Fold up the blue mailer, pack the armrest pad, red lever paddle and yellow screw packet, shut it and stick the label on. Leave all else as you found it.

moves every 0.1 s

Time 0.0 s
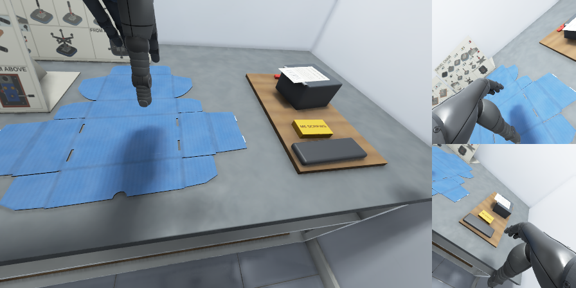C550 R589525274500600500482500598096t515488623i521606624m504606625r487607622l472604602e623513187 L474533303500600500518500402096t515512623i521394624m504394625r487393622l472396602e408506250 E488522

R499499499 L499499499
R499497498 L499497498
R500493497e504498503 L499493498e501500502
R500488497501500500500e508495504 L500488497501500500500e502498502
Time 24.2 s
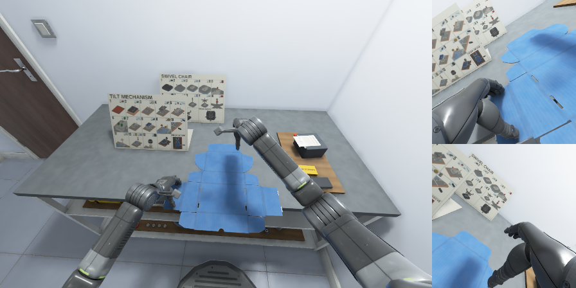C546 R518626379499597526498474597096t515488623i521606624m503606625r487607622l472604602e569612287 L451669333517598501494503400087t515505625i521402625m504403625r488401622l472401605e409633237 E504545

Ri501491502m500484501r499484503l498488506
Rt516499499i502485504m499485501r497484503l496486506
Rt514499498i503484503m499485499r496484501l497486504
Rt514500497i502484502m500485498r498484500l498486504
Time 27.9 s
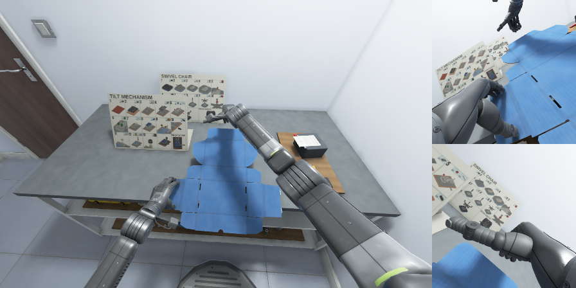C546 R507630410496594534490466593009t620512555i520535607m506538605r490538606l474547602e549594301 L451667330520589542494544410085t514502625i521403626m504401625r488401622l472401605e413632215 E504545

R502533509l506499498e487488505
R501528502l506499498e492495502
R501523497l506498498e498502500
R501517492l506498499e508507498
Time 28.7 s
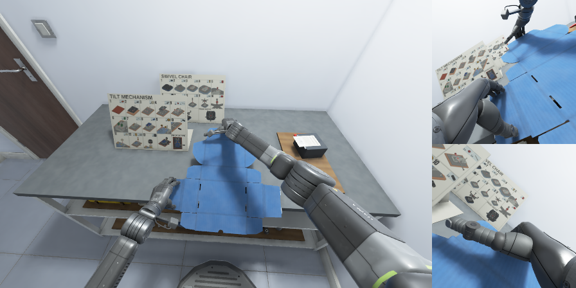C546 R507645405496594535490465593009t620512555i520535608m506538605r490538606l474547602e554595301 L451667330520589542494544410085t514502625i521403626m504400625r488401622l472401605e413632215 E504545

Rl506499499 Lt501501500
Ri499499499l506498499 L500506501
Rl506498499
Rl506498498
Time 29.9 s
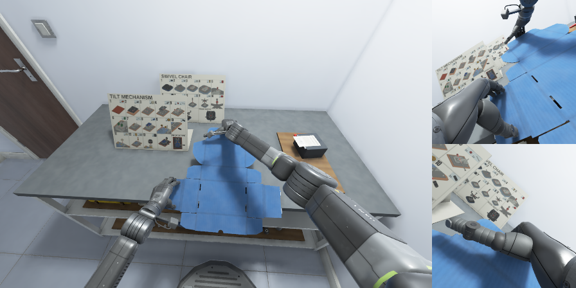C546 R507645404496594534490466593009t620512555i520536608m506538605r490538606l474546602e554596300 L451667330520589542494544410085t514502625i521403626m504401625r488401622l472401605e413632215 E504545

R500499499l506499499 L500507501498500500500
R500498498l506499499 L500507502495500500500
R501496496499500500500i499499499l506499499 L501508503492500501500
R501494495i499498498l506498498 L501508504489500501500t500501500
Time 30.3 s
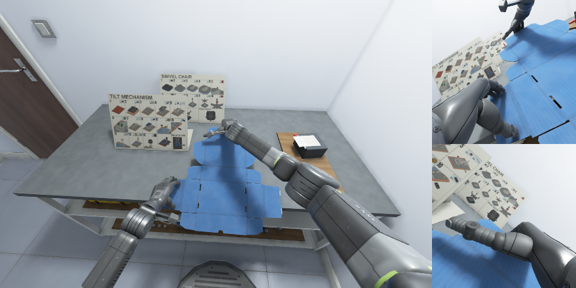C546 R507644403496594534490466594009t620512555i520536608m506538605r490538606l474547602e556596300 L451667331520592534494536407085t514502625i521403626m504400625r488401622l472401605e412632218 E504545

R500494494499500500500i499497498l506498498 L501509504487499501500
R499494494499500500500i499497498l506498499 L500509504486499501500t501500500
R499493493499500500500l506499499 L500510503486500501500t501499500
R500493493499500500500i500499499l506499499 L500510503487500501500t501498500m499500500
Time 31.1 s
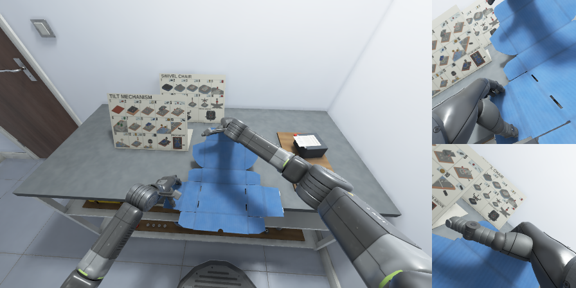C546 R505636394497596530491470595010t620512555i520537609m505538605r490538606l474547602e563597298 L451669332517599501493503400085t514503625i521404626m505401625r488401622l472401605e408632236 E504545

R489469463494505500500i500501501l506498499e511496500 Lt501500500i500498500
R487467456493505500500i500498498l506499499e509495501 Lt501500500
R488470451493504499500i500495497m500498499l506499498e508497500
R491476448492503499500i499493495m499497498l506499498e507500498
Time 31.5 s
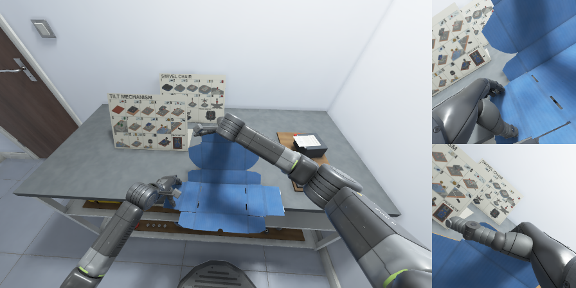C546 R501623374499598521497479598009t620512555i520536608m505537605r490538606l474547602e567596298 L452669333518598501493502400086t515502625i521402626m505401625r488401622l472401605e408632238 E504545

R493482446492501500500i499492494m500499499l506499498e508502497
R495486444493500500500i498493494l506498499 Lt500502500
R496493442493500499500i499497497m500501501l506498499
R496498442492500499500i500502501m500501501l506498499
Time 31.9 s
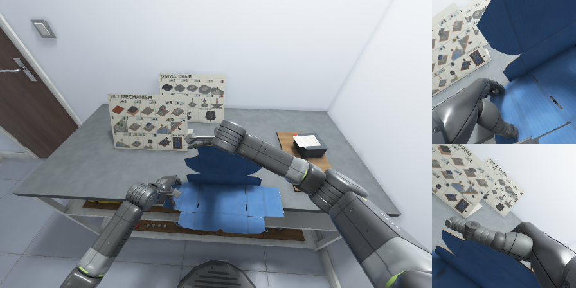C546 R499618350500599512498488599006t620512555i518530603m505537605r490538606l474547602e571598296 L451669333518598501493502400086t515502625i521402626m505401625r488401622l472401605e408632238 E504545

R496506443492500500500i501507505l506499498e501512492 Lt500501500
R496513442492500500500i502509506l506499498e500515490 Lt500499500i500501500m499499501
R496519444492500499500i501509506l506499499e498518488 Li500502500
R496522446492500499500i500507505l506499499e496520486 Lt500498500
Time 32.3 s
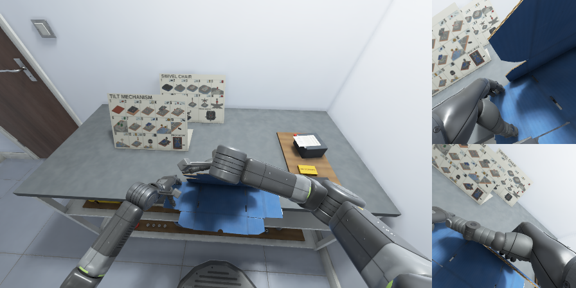C546 R497624325500600501498499600011t620512555i520540610m505538605r490538606l474547602e571605292 L451669333518598501493502400084t515502625i521404626m505401625r488401622l472401605e408632238 E504545

R496528450492500500500i500502502l506498499e497521483 Lt500499500
R497531456493500500500i500495498l506498498 Li500499500
R498526466494500500500i499491495l506498498 Lt500501500
R498518477496500500500i498491493l506499498
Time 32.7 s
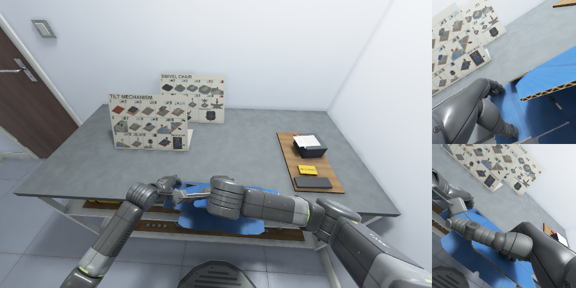C546 R496635308500600493498507600009t620512555i520536609m505538605r490538606l474546602e570613285 L451670333518598501493502400085t515502625i521403626m505400625r488401622l472401605e408632238 E504545

R499509489i498491491l506499499
Ri499493492l506499499 Lt500502500
R500501501i501497496l506499499
Ri502503503l506498498 Lt500501500
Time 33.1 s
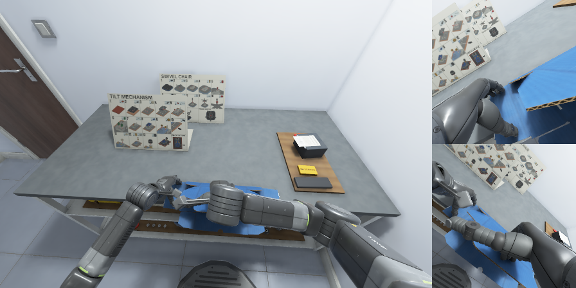C546 R496637306500600492498508600006t620512555i519528600m505538605r490538606l474547602e570615283 L452670333518598501493502400085t515502625i521403626m505401625r488401622l472401605e408632238 E504545

R500499503i502509509l506498498 Lt500499500i500501500
R501493510i501510510l506498498 Lt500497500i500502500m499500501
R502486519i500511509l506499499
R503476533501500500500i499510507l506499499
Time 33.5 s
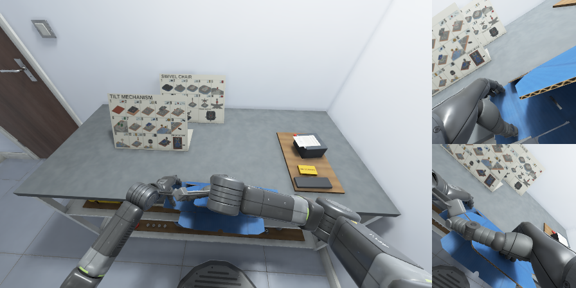C546 R496633311500600492498508600011t620512555i520540611m505538605r490538606l474547602e570613285 L452670333518598501493502400084t515501625i521405626m505400625r488401622l472401605e408632238 E504545

R503468544502500500500i500505504l506499499e498476522 Lt500499500i500499500
R503465551502500500500i500497498l506498498 Lt501500500m499500501
R503468552503500500500i499489491l506498498e501468524 Lt500501500i500498500
R504475554505500500500i498489491l506498498e506466521
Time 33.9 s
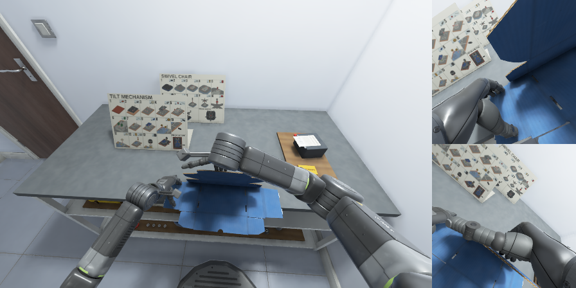C546 R497619332500600496498504600010t620512555i520537608m505538605r490538606l474547602e569602294 L452669333518598501493502400085t515502625i521403626m505401625r488401622l472401605e408632238 E504545

R505483557507500500500i498491492l506499499e505473515 Lt500501500
R505491560508500500500i500499499l506499499e501482509
R505497560509500501500i501502502l506499499e498489506
R505503561510500501500l506498499e496493505
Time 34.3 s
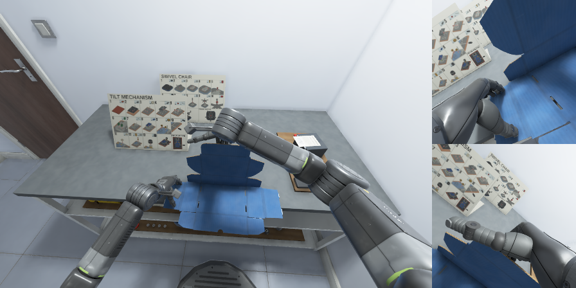C546 R499615358500600507498493600008t620512555i519534606m505538605r490538606l474547602e570593300 L452670333518598501493502400085t515502625i521402626m505401625r488401622l472401605e408632238 E504545

R505507558510500500500l506498498e494495504
R506499551508500500500i500501501l506498498e493492506
R508487541506500501500l506499498e496488506 L500507498
R512477519504499501500l506499499 L500505497
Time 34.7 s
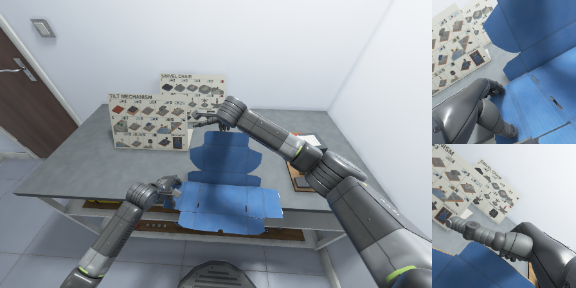C546 R502613378499599516498484599009t620512555i519535607m505538605r490538606l474547602e567588302 L452669333518598501493502400085t515502625i521402626m505401625r488401622l472401605e408632237 E504545

R516473496502498500500l506499499e515496498 L500501498
R521478471501496500500l506499499 L500495498
R524486454501495500500l506498498 L500488499t500502499i500499499m499501500
R526497447500494500500l506498498 L501482502499502502500
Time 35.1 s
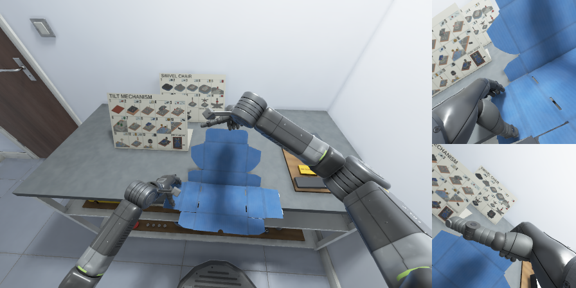C546 R511604364498598518492482598009t620512555i519535607m505538605r490538606l474547602e578589298 L452666332517598499493501400087t515503625i521402626m504401625r488401622l472401605e408632238 E504545

R527507447500493500500l506499498 L502480504500506503500
R528521452500491500500l506499499 L503481508501511505500
R528532455501490500500l506499499 L504481512502515507500
R528538458501490500500l506498499 L504481514502516508500
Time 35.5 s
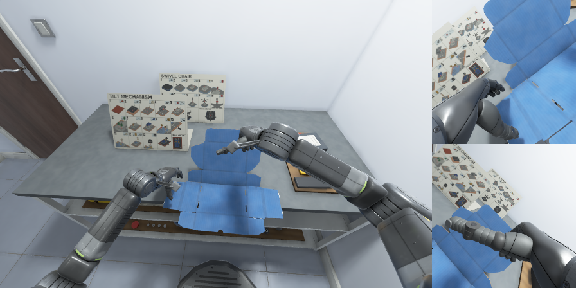C546 R522614345496598520479480596009t620512555i519535607m505538605r490538606l474547602e596596284 L452658336509600499476501403088t515504624i521402625m504402625r488401622l472401605e404630246 E504545

R527537461501490500500l506498498e543506452 L504482512502515508500
R521529469500492500500l506498498 L503485510501512506500
R514520477500495501500l506499498 L502490507501509504500
R506510489l506499499 L501495503501505502500
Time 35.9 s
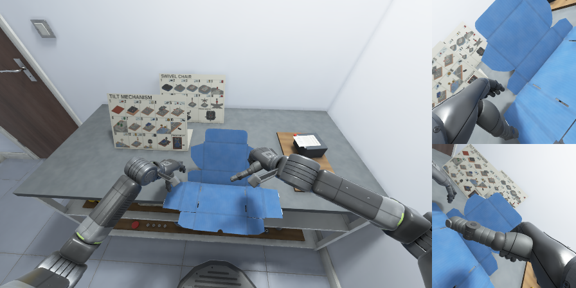C546 R530626333493598520470479593009t620512555i519535607m505538605r490538606l474547602e610598268 L453653340500600500460500408088t515504624i521402625m504402625r488401622l472401605e401626255 E504545

R502503496500499500500l506499499 L500498501
Rl506499499
Rl506498499
Rl506498498
Rl506498498
Rl506499498
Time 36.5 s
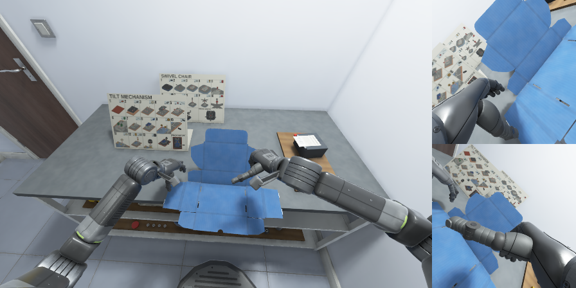C546 R530626333493598520469479593009t620512555i519535607m505538605r490538606l474547602e611597266 L453653340500600501460500408088t515504624i521402625m504402625r488401622l472401605e401626256 E504545

Rl506499499
Rl506499499
Rl506499499
Rl506498498
Rl506498498
Rl506499498 Lt500502500i500498500
R500499499l506499499 Lt501509498i500490496m500494498r500498499
Rl506499499 Lt501520493i500479490m500483493r500489496l500494497
Rl506498499 Lt501526486i500477487m500479490r500482492l500489493
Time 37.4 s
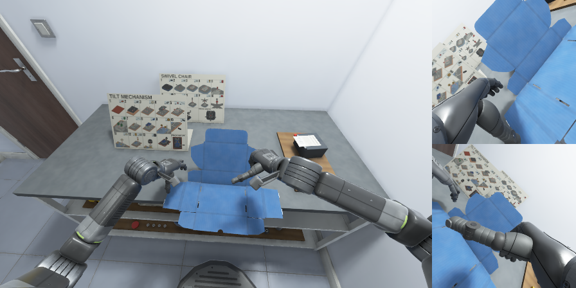C546 R530626333493598520469479593009t620512555i519535607m505538605r490538606l474547602e611597266 L453653340500600501460500408096t515518620i521387619m504391621r488395619l472398604e401626256 E504545

Rl506498498 Lt499522485i500479486m500479488r500473485l499481486
Rl506498498 Lt499513489r500480488l498482484
Rl506499499 Lm500489493r500487491
Rl506499499 Lt500502498i500498498r500495496
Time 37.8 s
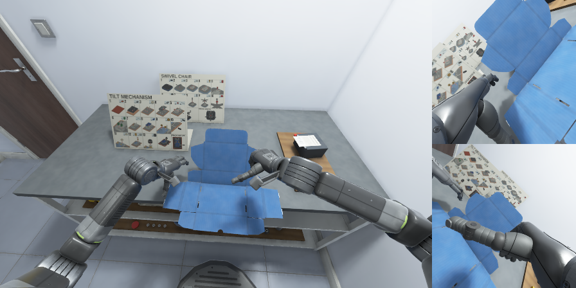C546 R530626333493598520469479593009t620512555i519535607m505538605r490538606l474547602e611597266 L453653340500600501460501408096t515536607i521371607m504372610r487371606l471380590e401626256 E504545

R500499500l506499499 Ll499496496
Rt499497502i501504503m500501500l506499498
Rt488482521i502526513m499512508r499505504l506500499 Ll499496496
Rt466468538i502560514m499543516r498528513l504512504 Ll499497496
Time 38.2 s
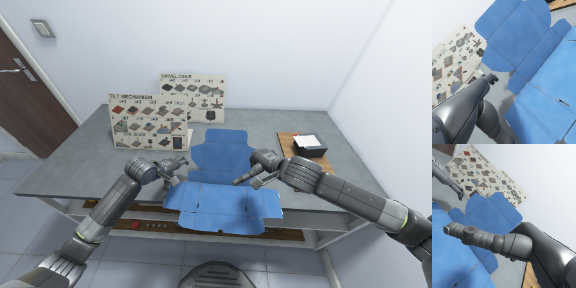C546 R530626333493598520469479593030t614502568i519550616m505544610r489541609l474548603e611597266 L453653340500600501460501408096t515536607i521370607m504370609r487370604l470377586e401626256 E504545

Rt441462544i500580500m498572510r497557511l501542505
Rt420469532i501565488m500577495r498574500l497564491
Rt429483515i500538484m500551487r500563487l497558481 Ll500499499
Rt457492502m501523489r501533488l498534480
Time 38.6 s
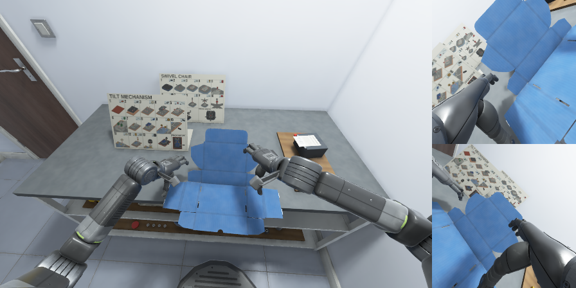C546 R530626333493598520469479593096t527465609i521626609m504626611r487621611l471615595e611597266 L453653340500600501460500408096t515536607i521370607m504370609r487370604l469375583e401626256 E504545

Rt481498498i500506496m500508495r501513493l499513489
Rt493499498i500502499r501507495l499506494
Rt498500500l499504495
Rl499504495
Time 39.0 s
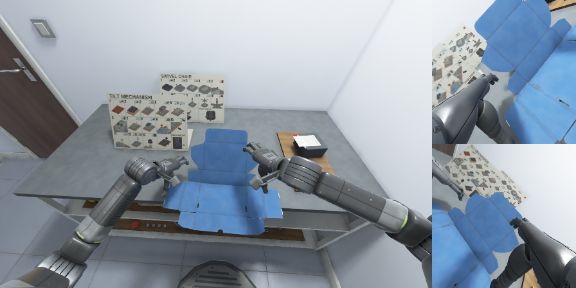C546 R530626333493598520469479593096t516463607i521630607m504631608r488631604l470622587e611597266 L453653340500600501460500408096t515536607i521370607m504370609r487370604l469375583e401626256 E504545

Rt497500499
Rt498500499e497506498
Rt499500499e491519493
Re485529488
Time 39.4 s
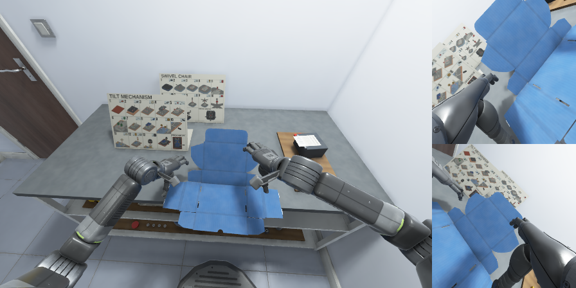C546 R530626333493598520469479593096t515464606i521630607m504631608r488631604l470624584e610601265 L453653340500600500460500408096t515536607i521370607m504370609r487370604l469375583e401626256 E504545

Re480532486
Re477533486
Re474533486
Re471531487
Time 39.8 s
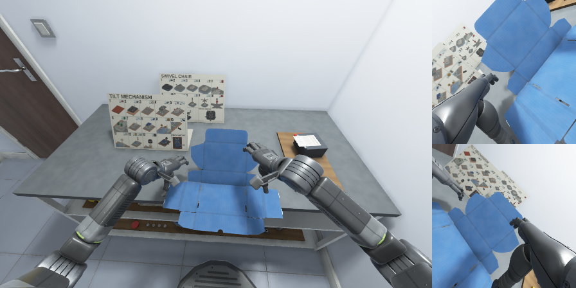C546 R530626333493598520469479593096t515464606i521630607m504631608r488631604l470625584e600615259 L453653340500600500460500408096t515536607i521370607m504370609r487370604l469375583e401626256 E504545

Re467530487
Re464529487
Re464525488
hold
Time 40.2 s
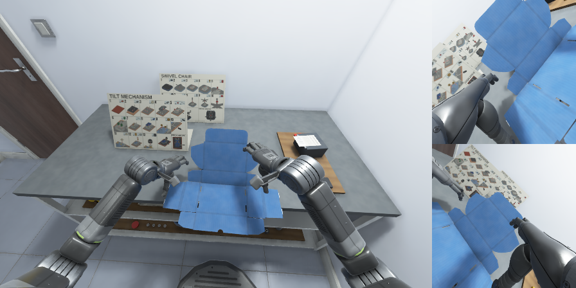C546 R530626333493598520469479593096t515464606i521630607m504631608r488631604l470625584e586627253 L453653341500600501460501408096t515536607i521370607m504370609r487370604l469375583e401626256 E504545

hold
Re498501500
hold
hold
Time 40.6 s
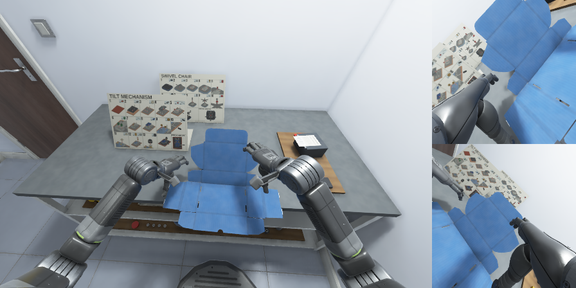C546 R530626333493598520469479593096t515464606i521630607m504631608r488631604l470625584e584628253 L453653340500600501460501408096t515536607i521370607m504370609r487370604l469375583e401626256 E504545

B497500500
B488501499
B473502497
B460503496
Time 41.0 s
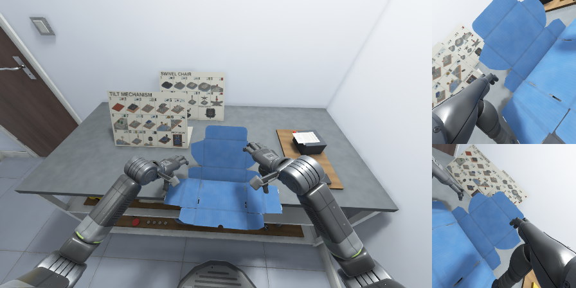C547 R530626331493598519469480593096t515464606i521630607m504631608r488631604l470625584e584628252 L453653339500600500460500408096t515536607i521370607m504370609r487369604l469375583e401626255 E504545

B453504495
B453504495
B461503496
B475501498
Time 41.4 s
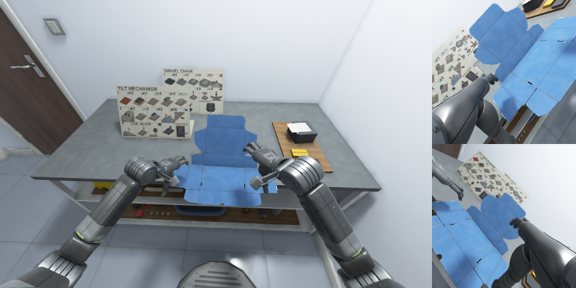C546 R530625334493598521469478593096t515464606i521630607m504631608r488631604l470625584e585628257 L453652342500600501460501408096t515536607i521370607m504370609r487370604l469375583e402626260 E504545

L501502506 B490500499
hold
hold
hold
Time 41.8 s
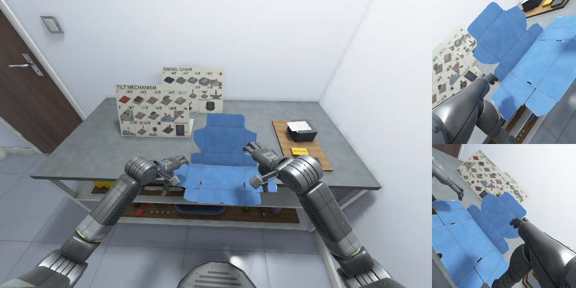C546 R530626333493598520469479593096t515464606i521630607m504631608r488631604l470625584e584628252 L453653340500600500460500408096t515536607i521370607m504370609r487370604l469375583e401626255 E504545

hold
hold
hold
hold
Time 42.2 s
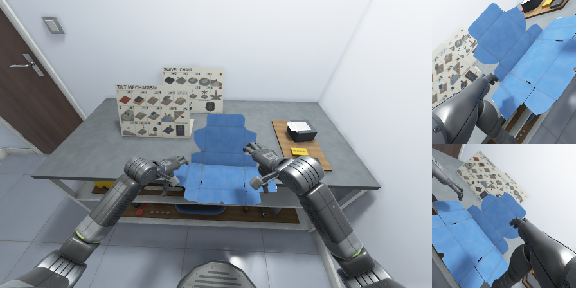C546 R530625333493598520469479593096t515464606i521630607m504631608r488631604l470625584e584628253 L453653341500600501460501408096t515536607i521370607m504370609r487370604l469375583e401626256 E504545

hold
R499503499 L507500503501505500500t500497502i500503503m500504503r500502503l501503503
R497507497 L514501505501511501500t500492507i500508507m500509507r500508507l502507508
R495513495500499500500 L524502509502518502500t500488509i500511510m500513510r500512510l502509510
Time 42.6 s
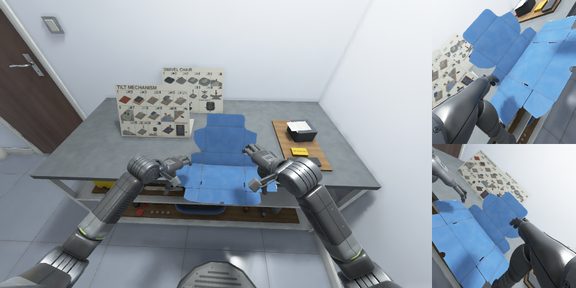C546 R529628332493598520469479593096t515464606i521630607m504631608r488631604l470625584e584628252 L457654342499600502450501413096t515532611i521375612m504376613r487374609l470379588e401625258 E504545

R494518494 L532503512503524502500t500490508i500512509m500512509r500513510l502508508
R494520493500499500500 L536503514504527502500t500492505i500513509m500512508r500512508l501510508
R493520493500499500500 L536503514504528502500i500514508m500512507r500513507l501511509
R493520493500499500500 L536503514504528502500t500496502i500513507m500512505r500513505l500510508
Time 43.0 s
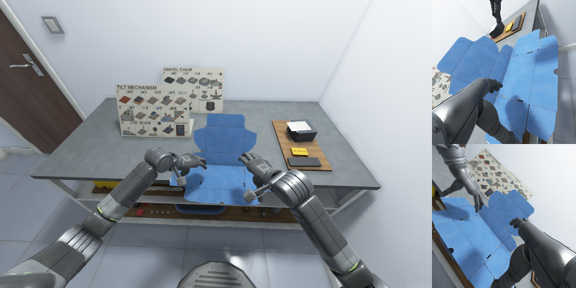C546 R526637329493598520468479592096t515464606i521630607m504631608r488631604l470625584e583630246 L472655348497600507420502440096t515522618i521391623m504391624r488390620l472392599e406623270 E504545

R493520493500499500500 L535503513504528502500t500496503i500515504m500512503r500511503l500510507
R493520492500498500500 L535503513504528502500t500494504i500512502m500511501r500510501l500510506
R493520492 L535503514504527502500t500492504i500509500m500512500r500512500l500509505
R493520492 L535503514504527502500t500489504m500511500r500512500l501510504
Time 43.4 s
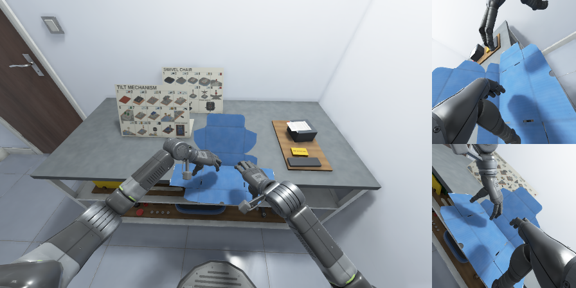C546 R523645326493598520466479592096t515464606i521630607m504631608r488631604l470625584e582632239 L487657354498599514403502477092t515514622i521407626m504406625r488405621l472404607e415618283 E504545

R492520490500499500500 L531503512504525502500t500486503i500506499m500504500r500505500l501504502
R491521484 L523504509503519502500i500502500m500505500r500504500l500503501
R490521477 L514504505502512501500t500490501i500503500m500503500
R488521471 L506505501i500499500m500500499
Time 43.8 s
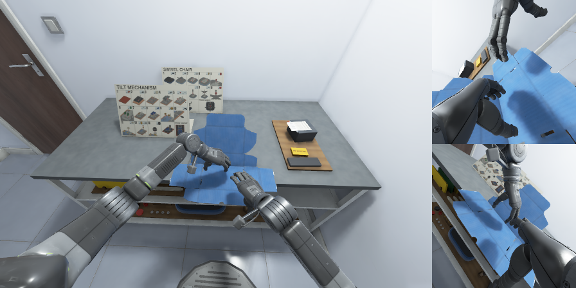C546 R519655318493598519465479591096t515464606i521630607m504631608r488631604l470625584e580633231 L496659358500598517400500502074t515500625i521411626m504412626r488411621l473412609e425614291 E504545

R487522467 L501505500t501492501i500505500m500502500r500501500
R487522466 L499505499500500500500t500501500i500500499m500501500
R487523465 L500505500t500499499i500501499m500501500
R488523466 L500506500t500501499i500499500
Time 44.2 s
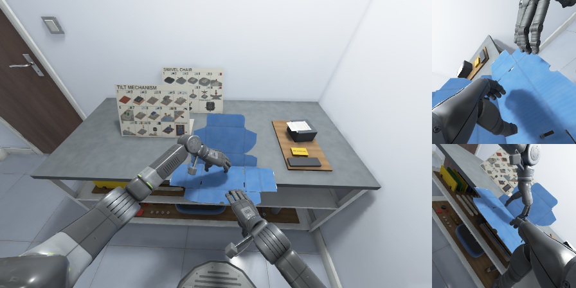C546 R514665304493598520465479591096t515464606i521630607m504631608r488631604l470625584e578634216 L496662358500598517400500502070t515497625i521412625m504412625r488411621l473412610e427614292 E504545

R488523468 L500506499t500499499
R489525471 L500506499t500499500i500502500m500501500
R491528476 L500507500t501486500i500508500m500504500
R495533486 L500508500t500498500i500499500m500500501
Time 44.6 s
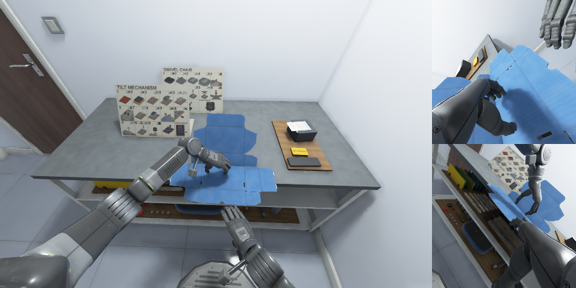C546 R510676293493598520465479591096t515464606i521630607m504631608r488631604l470625584e574632203 L496665358500598517400500502060t515491625i521417625m504414625r488411621l473412609e427615291 E504545

R498536496 L500509500i500497500m500499500
R500535505 L499510500t499505500
R501528512 L499510501t500502500i500499500
R501516519 L498509501
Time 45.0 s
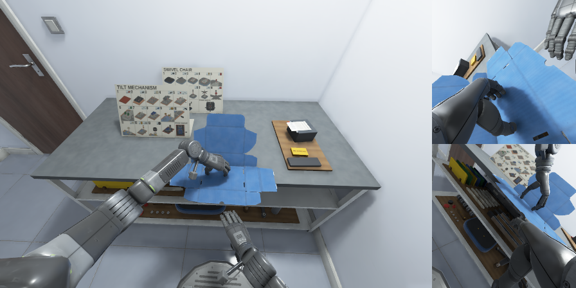C546 R510689295493598519465479591096t515464606i521630607m504631608r488631604l470625584e571633204 L496669358500598517400500502067t515494625i521412625m504412625r488411621l473412609e428616291 E504545

R502505522 L498508500
R502500520 L498508500
R501499515 L498508500
R501500508 L498509500
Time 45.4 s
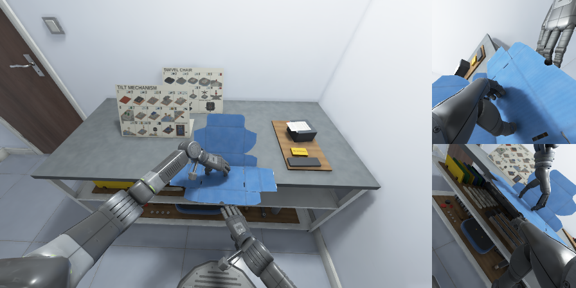C546 R510690303493598519465479591096t515464606i521630607m504631608r488631604l470625584e571635212 L496669359501598518400501502067t515494624i521413625m504412625r488411621l473412609e428616291 E504545

R500500504
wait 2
R500499501
Li501499500
R500497501
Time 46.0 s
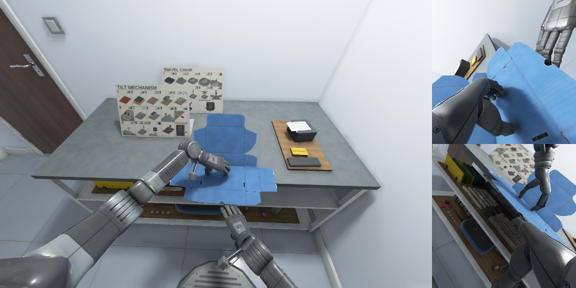C546 R510690304493598520465479591096t515464606i521630607m504631608r488631604l470625584e571635212 L496669359501598518400501502067t515494624i521413625m504412625r488411621l473412609e428616291 E504545

R500492500
R500484501 Lt500499500
R500476502e509498504
R501471506r499501500e509499507
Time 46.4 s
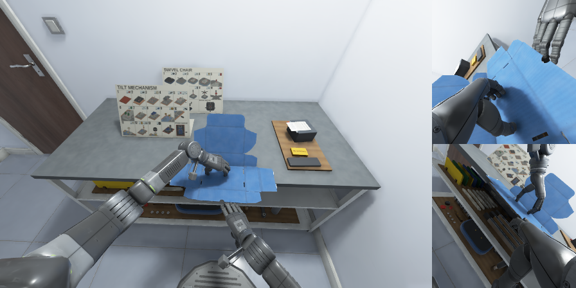C546 R510683303493598519465480591096t515464606i521630607m504631608r488630605l470624585e573635213 L496669359501598518400501502067t515494624i521412625m504412625r488411621l473411609e429616291 E504545

R501470510 Li500499501
R501471514r499502499
R501472518l500502498 Li501499501
R501477523r500501498
